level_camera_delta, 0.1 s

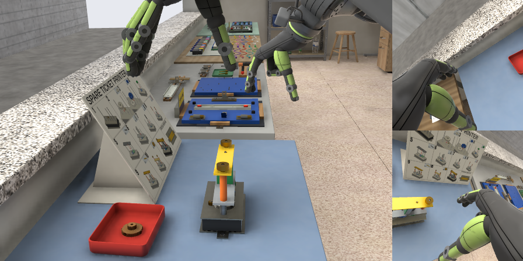R 156 245 945, 0 100 0, -69 0 72, 96, tips 15 -12 123, 24 106 124, 7 106 125, -10 40 66, -22 39 59. L -19 104 554, 0 100 0, 100 0 -5, 96, tips 15 12 123, 21 -106 124, 4 -106 125, -13 -107 122, -28 -104 102. Base. Camera 513, -1 33 94, 100 3 0

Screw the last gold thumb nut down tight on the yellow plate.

done
